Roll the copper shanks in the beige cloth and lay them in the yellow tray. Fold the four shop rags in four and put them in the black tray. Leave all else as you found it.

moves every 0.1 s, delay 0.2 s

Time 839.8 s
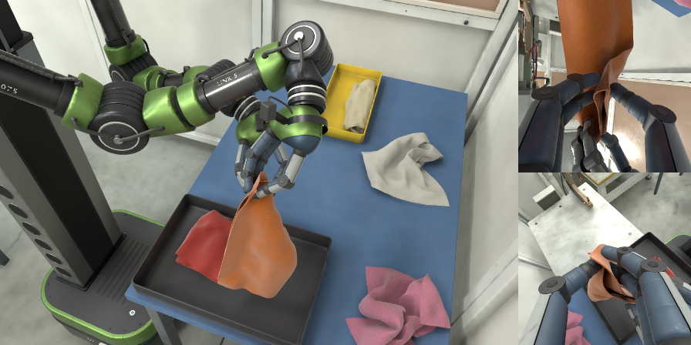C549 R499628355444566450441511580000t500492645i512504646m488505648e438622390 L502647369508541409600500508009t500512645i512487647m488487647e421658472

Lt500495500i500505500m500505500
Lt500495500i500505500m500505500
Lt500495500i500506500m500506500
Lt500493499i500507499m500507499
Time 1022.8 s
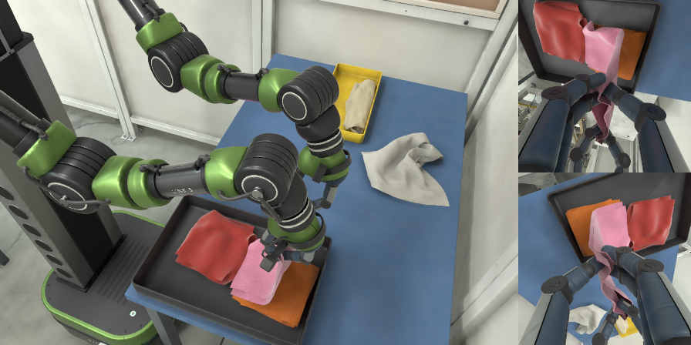C549 R511662344488597519416480551000t500493646i512505648m488506647e424632365 L521661369473596489590520461000t500505646i512493647m488496647e458625438

R512516494498500496500 L513516495498500496500
R512516494497500496500 L513517495498500495500
R512516494497501496500 L513516495498500495500
R512516495497501496500 L513516495498500495500
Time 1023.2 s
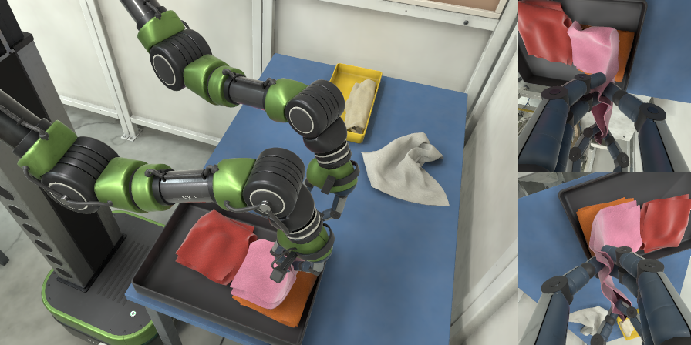C549 R516667342492598517415484551000t500493646i512505648m488506647e425631365 L526667366477597487591516461000t500505646i512493647m488496647e459623437

R512516495498500495500 L513516495498500495500
R512516495498500495500 L513516495498500495500
R511516495498500496500 L512516495498500496500
R510514495498500496500 L510514496498500496500
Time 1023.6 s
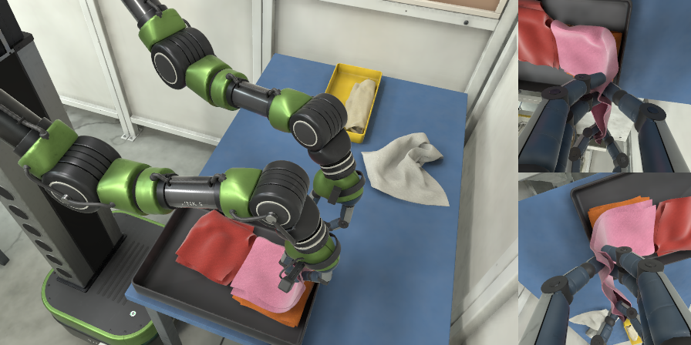C549 R520673339496599514415489552000t500493646i512504648m488506647e425631365 L531672364482597486591511461000t500505646i512493647m488496647e460622437

R507511497498500497500 L508511497
R504506498
hold
hold
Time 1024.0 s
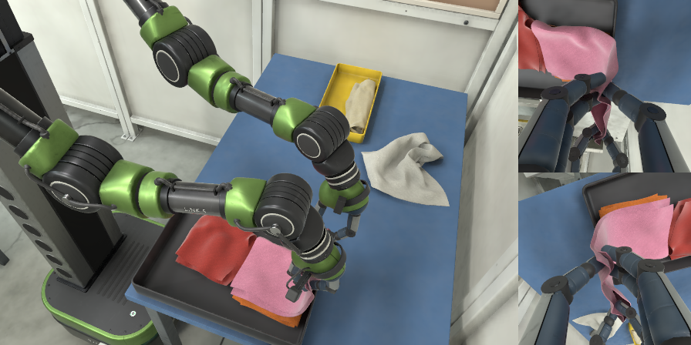C549 R524678338500599512415494552000t500493646i512504648m488506647e426630365 L535677362486598484592507460000t500505646i512493647m488496647e461620436

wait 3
L499499502
R498499501
L498498503
hold
hold
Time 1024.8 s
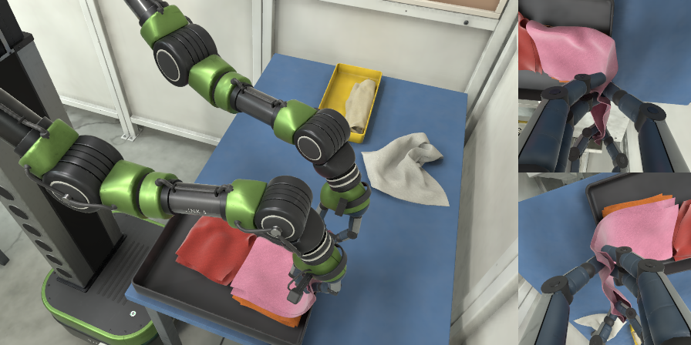C549 R525679337501599512415495552000t500493646i512504648m488506647e426630365 L536678362487598483592506460000t500505646i512493647m488496647e462619436

hold
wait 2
R496499502499500499500 L497499502499500498500
R493499504498500497500 L493499504498500496500
R488499507497499495500 L488500506498500494500
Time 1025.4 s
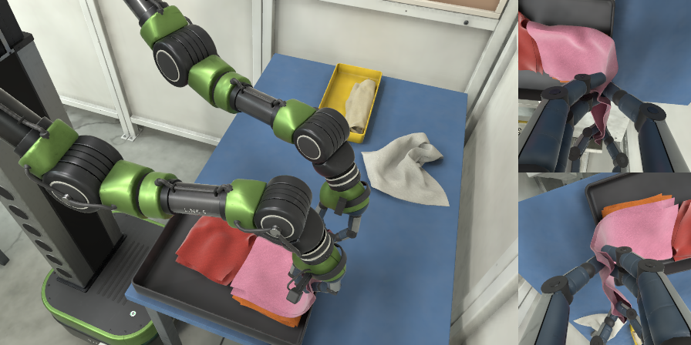C549 R525679337501599512415495552000t500493646i512504648m488506647e426630365 L536678362487598483592506460000t500505646i512493647m488496647e461620436

R485499509496499493500 L484501509497500493500
R482501510496499493500 L481501510496500492500
R481503511495499492500 L481503511496499492500
R481505511495499492500 L481504510496499492500
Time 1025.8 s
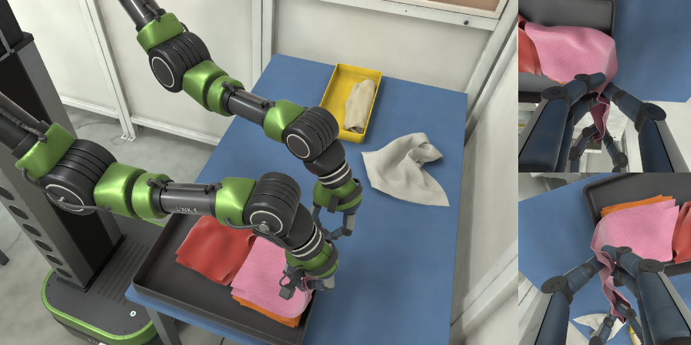C549 R522679339506599509414500551000t500493646i512504648m488506647e421635367 L533678363492598481592500460000t500505646i512493647m488496648e457627439

R481507511495499492500 L481506510496500492500
R481509510496499492500 L480508510497500491500
R481510510496499492500 L480509510497500491500
R481511510495499492500 L480510510497500491500
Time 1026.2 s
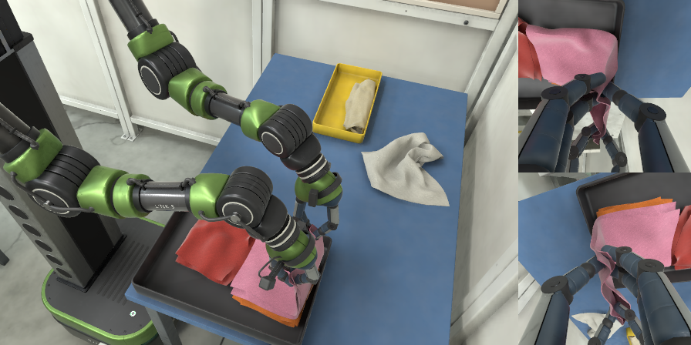C549 R516680342514599504414511550000t500493646i512504648m488506647e411643371 L527679366501597477592490461000t500505646i512493647m488496648e448636446

R481511510495499492500 L480511510496500491500
R481513510495499492500 L480513511496500492500
R481514510496499492500 L481514510496500492500
R481515510496499492500 L481515510497500492500
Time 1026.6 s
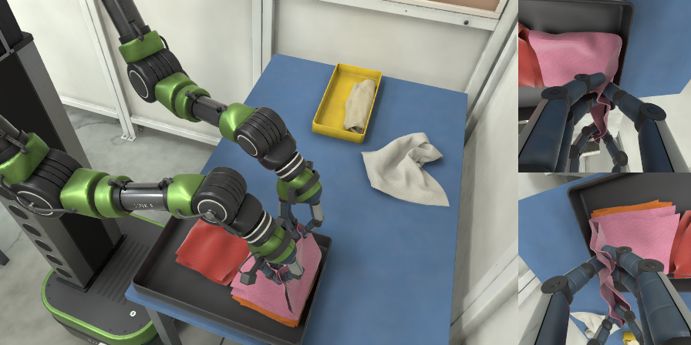C549 R511684345523597499415521548000t500493646i512504648m488506647e400649375 L521683369511596473590479462000t500505646i512493647m488496648e439644452

R482516510496499493500 L482515510497500492500
R482517509496499493500 L482516510497500493500
R483517509496498493500 L482517509497500493500
R483518509496498493500 L482518509497501493500
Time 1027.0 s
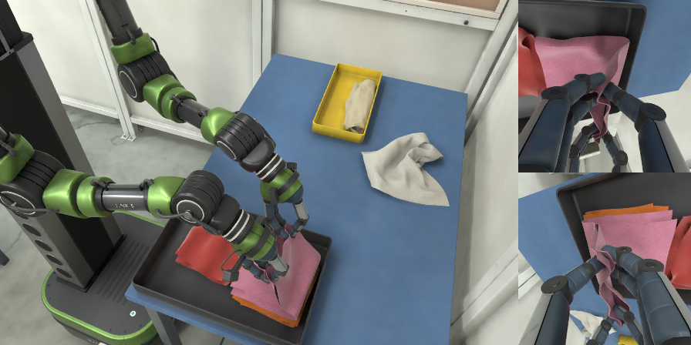C549 R505689348532595494417531546000t500493646i512504648m488506647e389653378 L516688373519593470588470463000t500505646i512493647m488496648e430649459

R483519509497498493500 L483518509497500493500
R484519509497499493500t500524486 L483519509497500493500
R484520508497499493500 L483519508497500493500
R485520507496499493500 L484520507497500493500
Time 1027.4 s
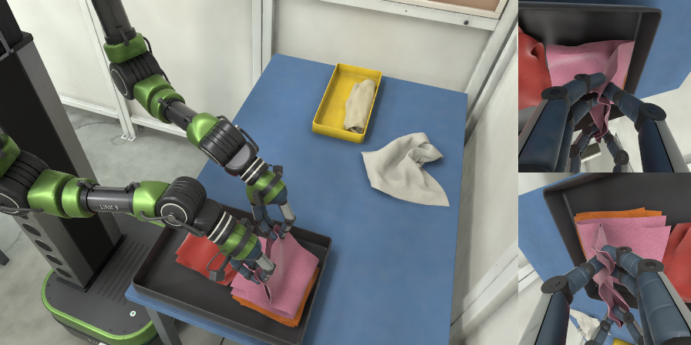C549 R500695351539592491418539543000t500493646i512504648m488506647e379655380 L510693375526590466585462464000t500505646i512493647m488496648e423652465

R486521507496499494500 L485520507497500493500
R487521507497499494500 L486521507497500493500
R488521506497499494500 L486521507497500493500
R489519505498499495500 L488518506497500494500
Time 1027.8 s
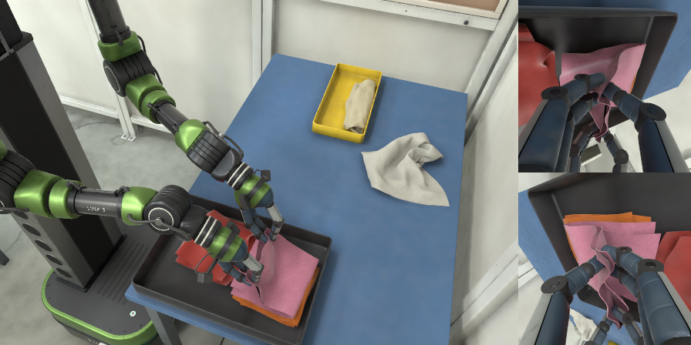C549 R495701353546588488421546541000t500493646i512504648m488506647e371656382 L506700378533587464582454465000t500505646i512493647m488496648e418654471

R491515504498499496500 L491514505
R494510503499499497500 L494509503
L497504501499500499500
hold
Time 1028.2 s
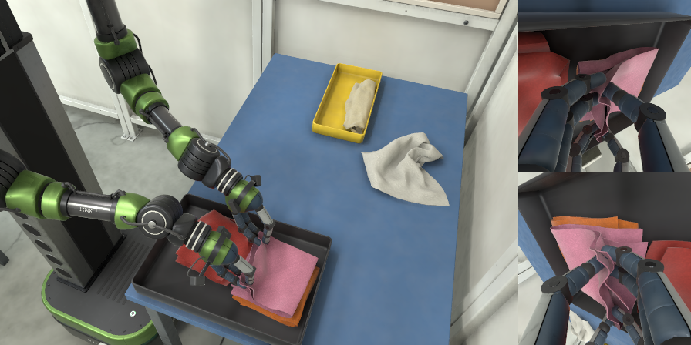C549 R492707354551585486424552538000t500493646i512504648m488506647e366656383 L502706379539583461578448467000t500505646i512493647m488496648e414655475

hold
hold
hold
hold
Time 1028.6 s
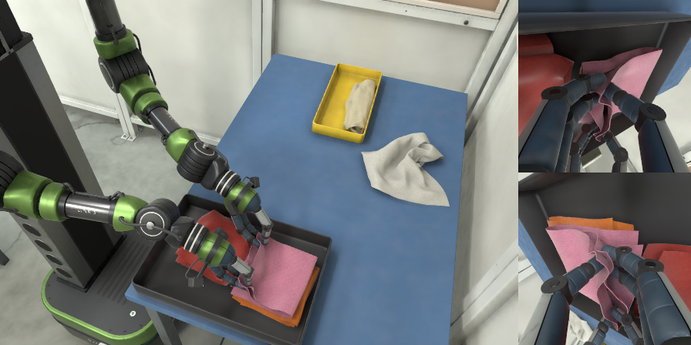C549 R492709355552584486424553538000t500493646i512504648m488506647e365656383 L501707379540583460578447467000t500505646i512493647m488496648e414655475

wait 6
Rt500521488i500482490m500484491 Lt500479488i500517492m500517491
Rt500509494i500493495m500494496 Lt500491493i500507495m500506495
Rt500495499i500507499m500505499 L500499501t500506498i500496498m500493498
Rt500490500i500510499m500509500 Lt500511499i500492499m500489499
Rt500489500i500511499m500510500 Lt500512501i500491501m500488501
Rt500493501i500507500m500506500 Lt500508501i500494501m500492501
Rt500498500i500503500 Lt500502501m500498501
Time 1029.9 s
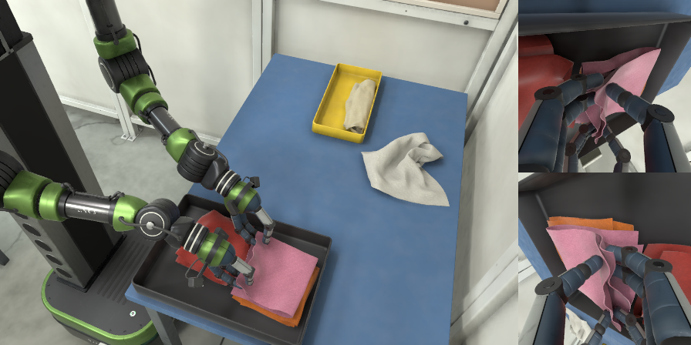C549 R492709355552584486424553538007t500487645i512511646m488512646e365656383 L502707380540583460578447467006t500512644i512488646m488489646e414655475

hold
Lm500501500
R499500501
L500500500
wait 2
L500499500
R499500500
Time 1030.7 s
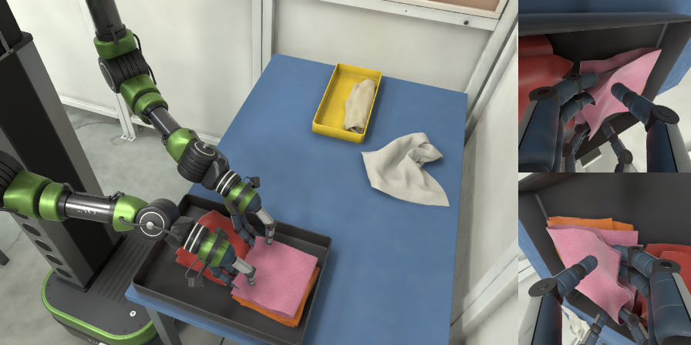C549 R492709355552584486424553538015t500483645i512515646m488516646e365656383 L502707379540583460578447467015t500516646i512484646m488485647e414655475

L500499500
L500499500
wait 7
R500499500501500503500 L500500500501500502500
R500500500502500505500 L500500500503500505500
R501499500504501509500 L501500499504500509500
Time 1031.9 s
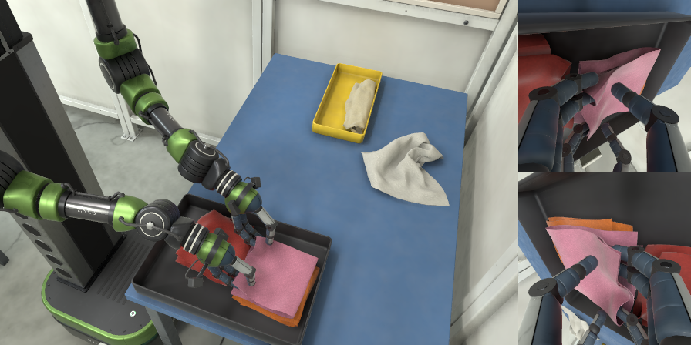C549 R492709355552584486424553538015t500483645i512515646m488516646e365656383 L502707379540583460578447467015t500516646i512484646m488485647e414655475

R501500500506501512500 L501500499506500512500
R501500500507501514500 L501500499507500514500
R501500501508501515500 L501501500507501515500
R501500501508501515500 L501501500507501515500
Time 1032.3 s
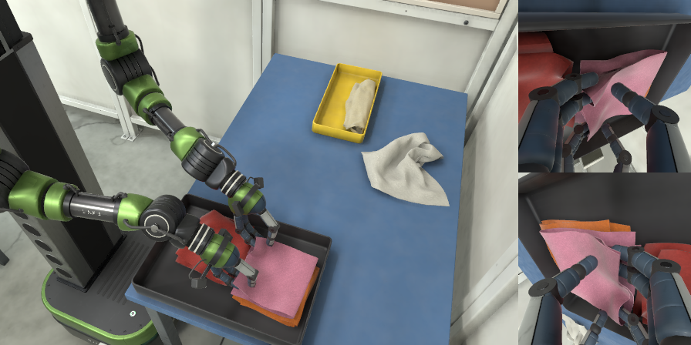C549 R492710354543590490420543541015t500483645i512515646m488516646e368656383 L502708379531588465583456465015t500516646i512484646m488485647e416655472

R501499501508501515500 L501501500507501515500
R501499500508500515500 L501500499507500515500
R501499500507500515500 L501500499507500515500
R501499500507501515500 L501500499507500515500
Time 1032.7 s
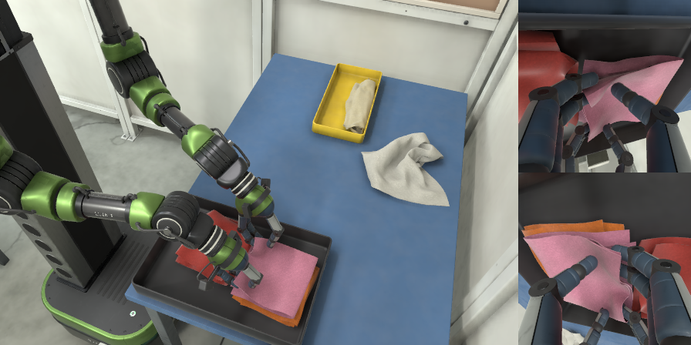C549 R492710355528596498414526545015t500483645i512515646m488516646e376656381 L503708379516595472589474462015t500516646i512484646m488485647e421653468

R501500500507501515500 L501500500507500515500
R501500500508501515500 L501500500508500515500
R501500500508501515500 L502501500508500515500
R501500499508501515500 L502501499508500515500
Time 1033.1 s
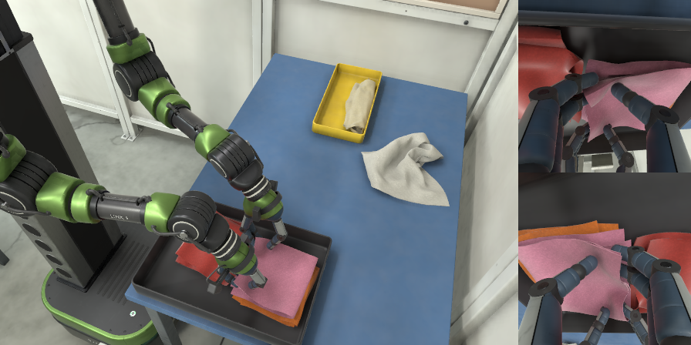C549 R492710355511599506412507547015t500483645i512515646m488516646e385654379 L503709379500598480591492460015t500516646i512484646m488485647e427651462

R501499499507501514500 L502501500507500515500
R501499499506501512500 L501501500506500513500
R501499500505501510500t500504499i500498500m500498500 L500500500504500510500
Rt500506498i500496499m500496499 L499500500503500506500
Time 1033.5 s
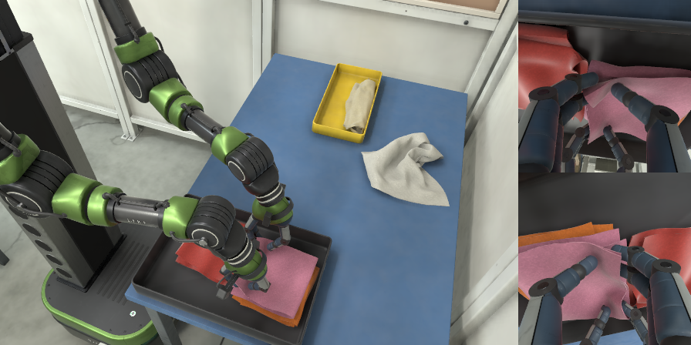C549 R492711354495599515413489548015t500483645i512515646m488516646e394651376 L503710379483598488591511461015t500516646i512484646m488485647e435646455

R499499501m500496499 L499499501
hold
Rt500500501m500499500
Rt500499501i500500501
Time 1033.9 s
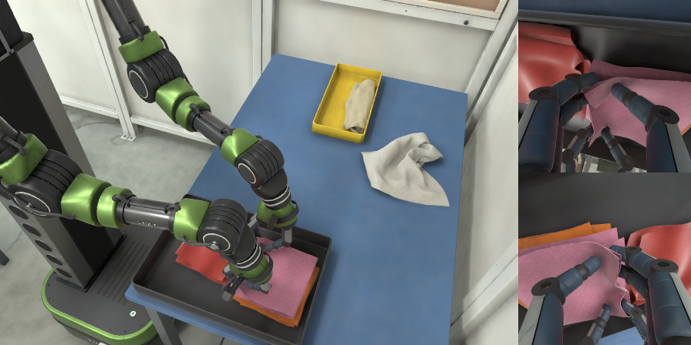C549 R492711355488598518414481548007t500488644i512512645m488512646e400649374 L503710379476597491590519461015t500516646i512484646m488485647e440643451

Rt500498501i500501501m500501501
hold
hold
hold
R500501500502500503500t500499501i500501500m500501500 L499500501501500504500t500506500i500495500m500494500
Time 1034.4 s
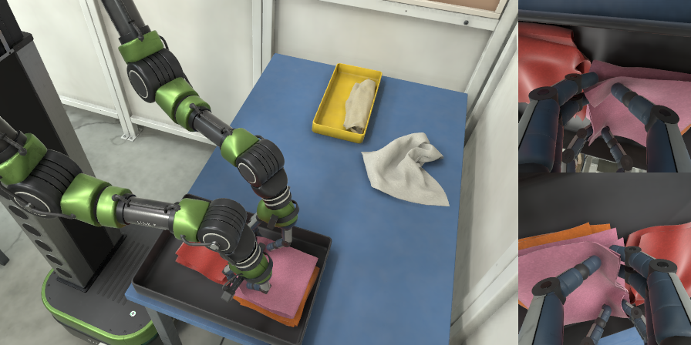C549 R492711355488598518414481548009t500487645i512513646m488513646e400649374 L503710379476597492590519461015t500516646i512484646m488485647e440643451

R500502500504500506500t500492501i500507500m500507500 L498500501502500507500t500514500i500486500m500486500
R499501501t500483501i500516501m500516501 L498500502t500518500i500482500m500482500
R498500501t500480500i500520500m500519500 L497499502502500504500
R496498502m500515500 L496499502
R495498503t500491500 L495498503
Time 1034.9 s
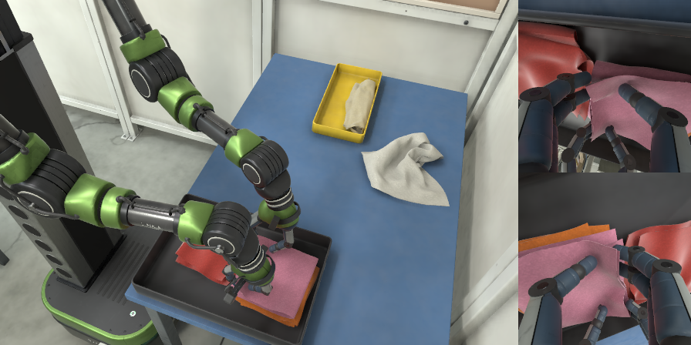C549 R492711354484596521415476547023t500479646i512519647m488519647e403647373 L503710379471595493589524461038t500528646i512473647m488474647e442641450

R495498503t500495500 L494498503
R495498503t500496500 L495498503
R496498503 L496498502
R496498503t500500499 L496498501
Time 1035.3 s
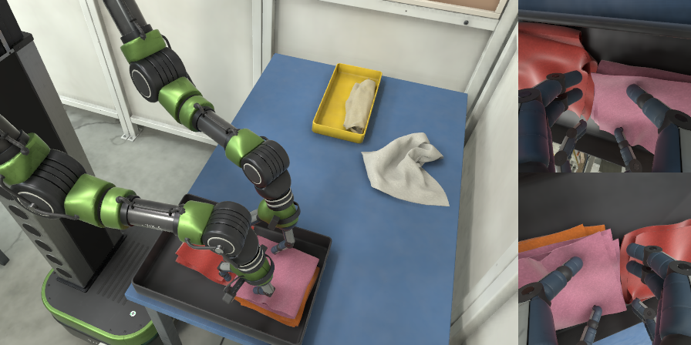C549 R491711355483596522415475547052t500464646i512534646m488534647e402648373 L502710379470595494589526462052t500535646i512466647m488466647e442642450

R496499503t500502500 L495498502
R495498502 L495498502
R495498502 L495498503
R496498502 L495498502
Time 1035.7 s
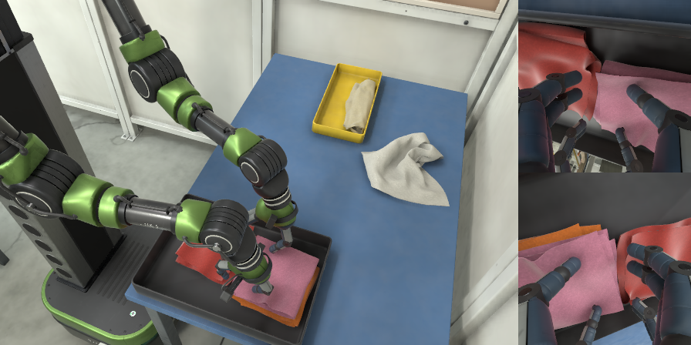C549 R490711356483596522415475547054t500463645i512534646m488534647e401648374 L501709380470595494589526462052t500535646i512466647m488466647e440642451

R497499502
hold
hold
hold
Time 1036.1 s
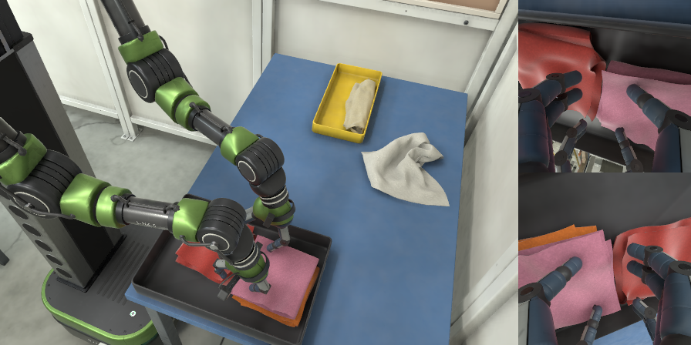C549 R489710356483596522415475547053t500464645i512534646m488534647e400649374 L499709380470595494589526462052t500535646i512466647m488466647e439643452

R499492501500500501500 L499492501
R499484501 L499485501
R499475501499500500500 L500475502499500498500
R498469500499500498500 L500470504499500497500
R498469499497500494500 L500470506497499493500
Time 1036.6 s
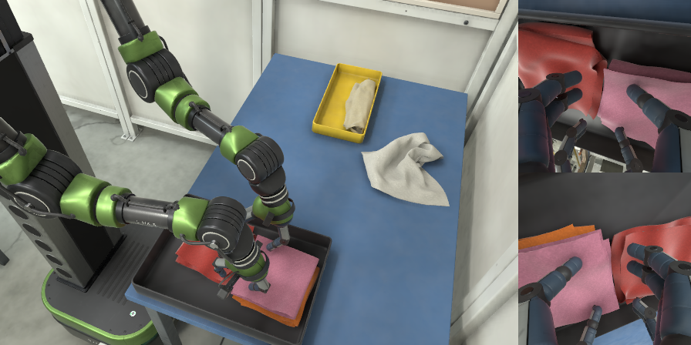C549 R489709356483596522416474547053t500464645i512534646m488534647e400649374 L499707380470595494589526462052t500535646i512466647m488466647e439643452

R498472498495500490500 L499474508496499490500
R497476498493499488500 L499477509495498488500
R497478498493499487500 L499478509495498486500
R497478498493499487500 L499479510494498486500
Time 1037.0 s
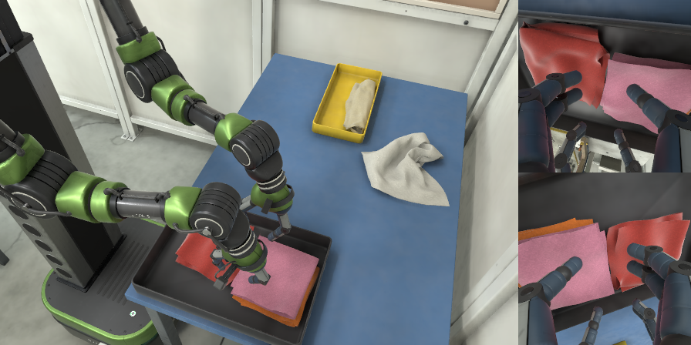C549 R489699356488597519414480548053t500464645i512534646m488534647e397650375 L500698382476597491590519462052t500535646i512466647m488466647e436646455

R498478497493500487500 L500480510494499485500
R498479497492500486500 L500481510494499486500
R498479497492500486500 L500481509495499486500
R498479497492499486500 L500481510495498486500
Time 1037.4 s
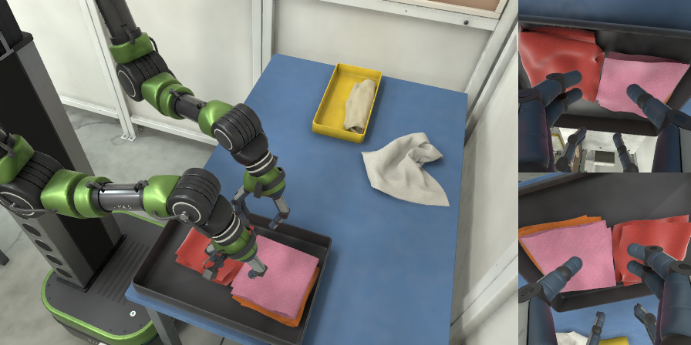C549 R489692355502599511412497548053t500464645i512534646m488534647e389653377 L500692384491598485593502463052t500535646i512466647m488466647e429650461

R498480497493499487500 L499481509495498486500
R498483498494499489500 L499483508495499487500
R498486498495500491500 L499486506496499490500
R498491499497500494500
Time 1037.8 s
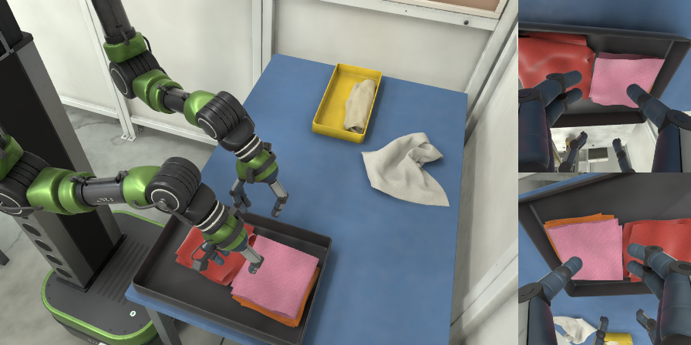C549 R489686353517598502413514547053t500464645i512534646m488534647e382654379 L501686387507597479592485465052t500535646i512466647m488466647e423653467

L500496502
hold
hold
hold
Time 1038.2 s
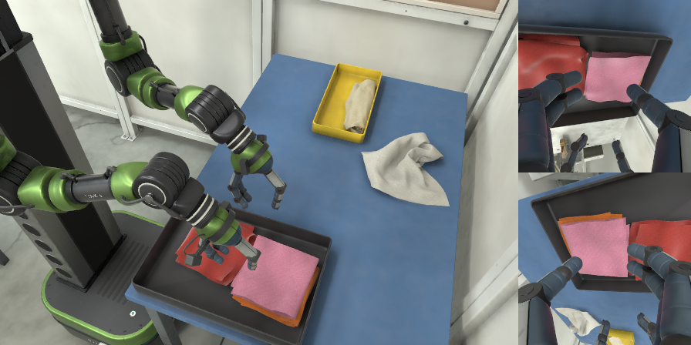C549 R488682353525597498414523546053t500464645i512534646m488534647e378655380 L501682389516596475591476466052t500535646i512466647m488466647e419654470

L499499501
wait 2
B500504500
B498516500
B496532500
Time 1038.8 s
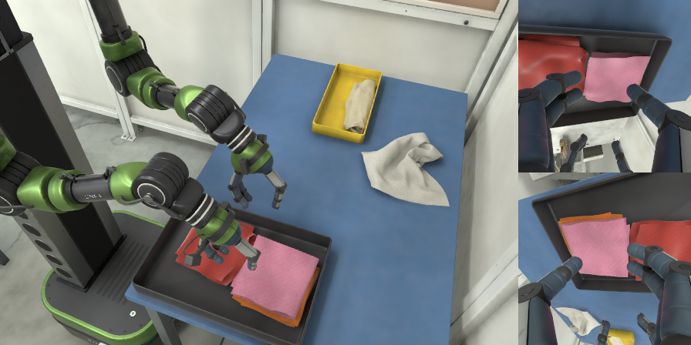C549 R488682353526597498414524546053t500464645i512534646m488534647e378655380 L501682389516596475591476466052t500535646i512466647m488466647e419654470

B495545500
B495552500
R501498505 B495551501
B496543501
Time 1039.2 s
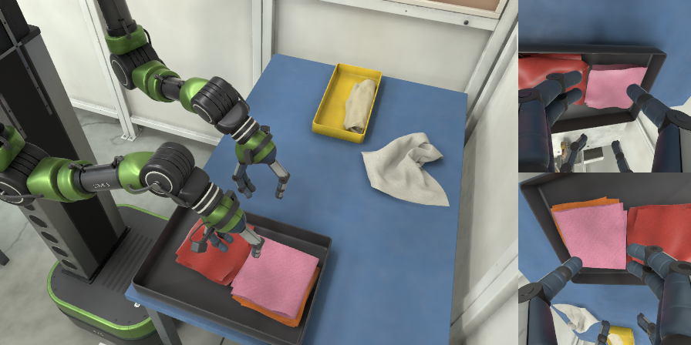C549 R491682363526597499414523546053t500464645i512534646m488534647e381655392 L504682399516596476591476466052t500535646i512466647m488466647e422654482

B497528500
B500512499
B507506499
B519513499
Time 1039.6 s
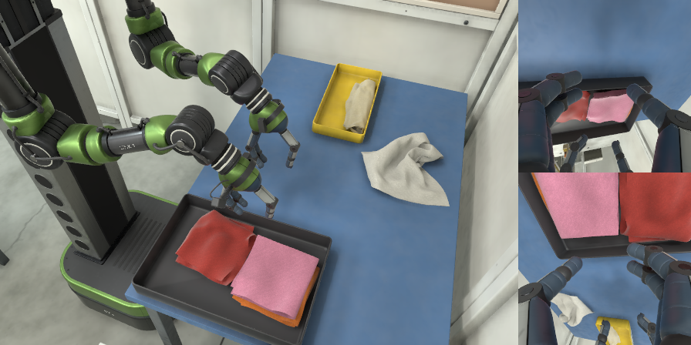C549 R498682384525597497414524546053t500464645i512534646m488534647e386655409 L510682420516595475591476467052t500535646i512466647m488466647e428654499

B530525499
L506502507499500500500 B538533498
B543537498
B543537498
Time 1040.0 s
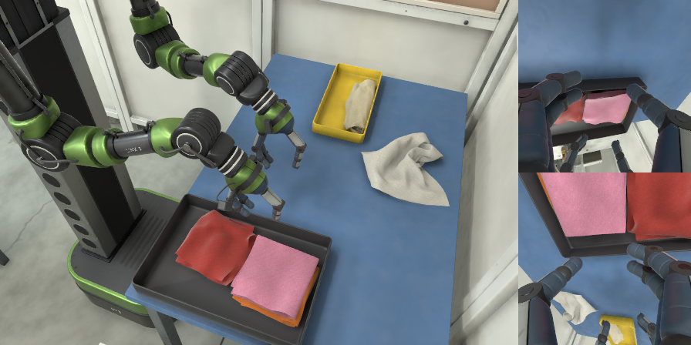C549 R503682382526596499415524546053t500464645i512534646m488534647e395655412 L516681418517596476591476466052t500535646i512466647m488466647e437654502

B538533498
B530525498
B519515498
hold
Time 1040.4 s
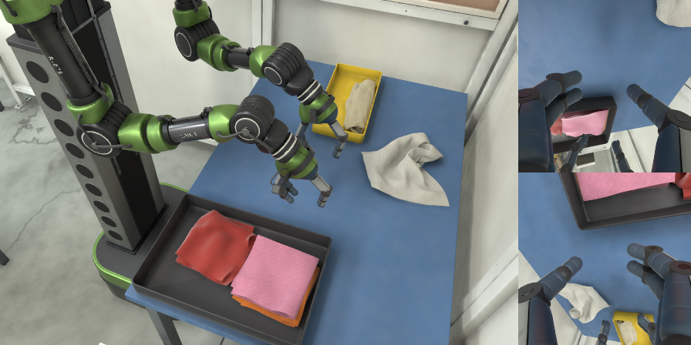C549 R529682391525597497415523547053t500464645i512534646m488534647e417655419 L541683427516595475591476466052t500535646i512466647m488466647e459654509

hold
hold
hold
hold
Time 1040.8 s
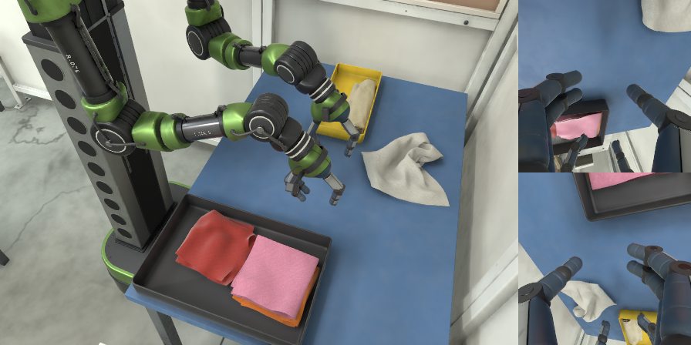C549 R533682392525597498415523547053t500464645i512534646m488534647e422655421 L545682428516595475590475465052t500535646i512466647m488466647e464654511

hold
hold
hold
hold
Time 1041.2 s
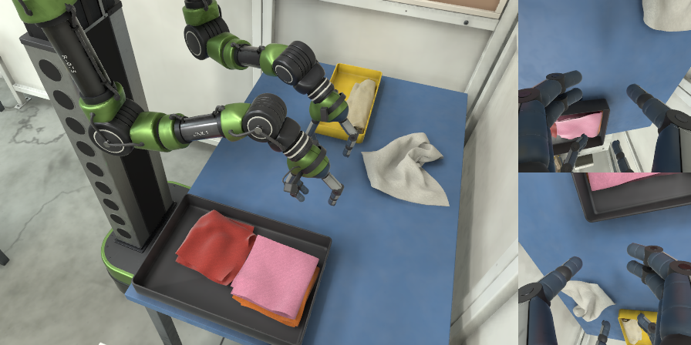C549 R533682392525597498415523547053t500464645i512534646m488534647e422655421 L546682428516595475591476465052t500535646i512466647m488466647e465654510

hold
hold
hold
L506499507499498500500t500498500i500502500m500502500
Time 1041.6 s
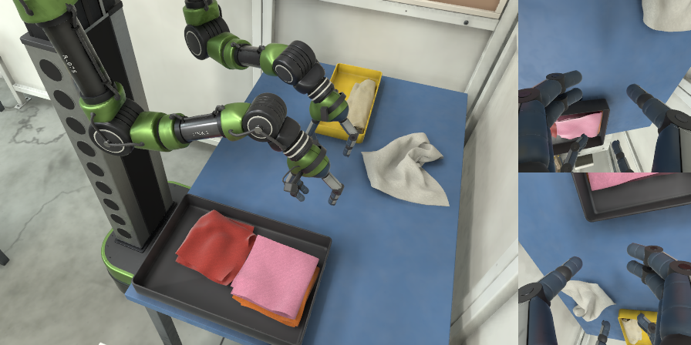C549 R532682392526597498415524547053t500464645i512534646m488534647e422655421 L545682428516595475590475465052t500535646i512466647m488466647e465654511

L513497514499495501500t500489500i500510500m500511500
L523495524498492502500t500496499i500502500m500503499
L531493531498489502500t500489497i500508498m500509498
L537493536498488502500t500496500i500505500m500505500
